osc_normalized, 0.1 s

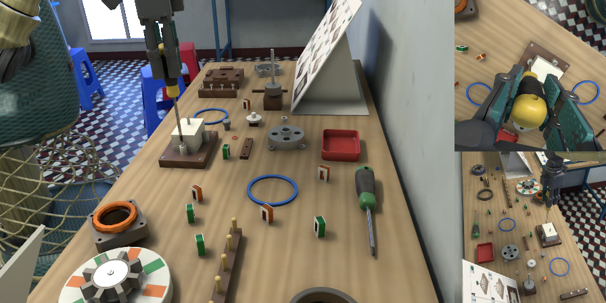R 543 -645 216, 2 0 -100, 12 99 0, 31. Camera 563 -1341 423, 10 86 -51, 98 -16 -8

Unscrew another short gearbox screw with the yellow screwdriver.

[0.004, 0.007, 0.002, 0.000, -0.002, -0.340, 0.62]
